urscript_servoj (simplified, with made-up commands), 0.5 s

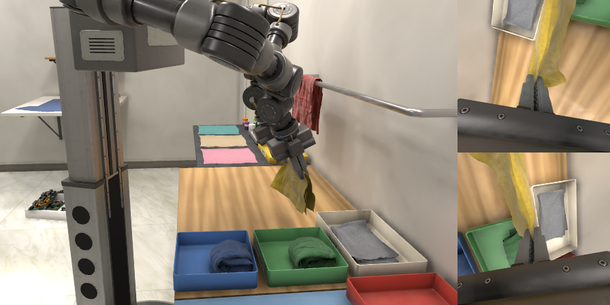R joints 75 20 -106 97 -48 -32 42, 544 -73 203, 36 24 -90, 83 35 43, 4. L joints 85 -3 -124 100 -69 -34 128, 490 54 204, 42 9 -90, -83 -35 -42, 3. Torso joints 941. Base. Camera 574 -1058 537, -22 94 -28, 97 23 1
right: servoj([1.3098, 0.3570, -1.8484, 1.6940, -0.8428, -0.5604, 0.7377])
right: rq_move(246)
left: servoj([1.4805, -0.0571, -2.1624, 1.7406, -1.2084, -0.5872, 2.2300])
left: rq_move(247)
set_torso([0.941])
set_base([0.000, 0.000, 0.0000])

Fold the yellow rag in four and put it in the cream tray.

right: servoj([1.3094, 0.3535, -1.8469, 1.6917, -0.8448, -0.5621, 0.7403])
right: rq_move(255)
left: servoj([1.4810, -0.0554, -2.1632, 1.7447, -1.2103, -0.5885, 2.2317])
left: rq_move(255)
set_base([0.000, 0.000, -0.0532])
